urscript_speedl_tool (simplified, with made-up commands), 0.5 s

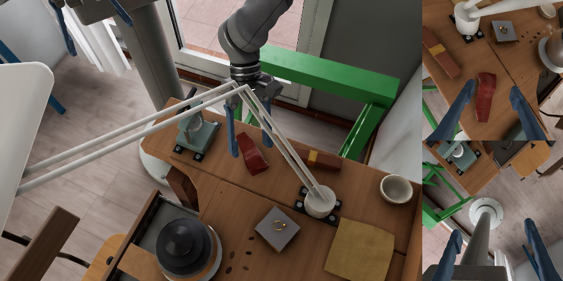R -304 490 553, 0 100 0, -84 0 -54, 124. L 15 675 353, 2 82 -57, -91 -21 -35, 71. Camera 731, -10 87 48, 99 11 0

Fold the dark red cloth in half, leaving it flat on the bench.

right: speedl(in_tool([0.000, 0.000, 0.000, 0.00, 0.00, 0.00]), a=5)
right: rq_move(0)
left: speedl(in_tool([-0.018, 0.000, 0.032, 0.05, 0.01, 0.04]), a=5)
left: rq_move(185)
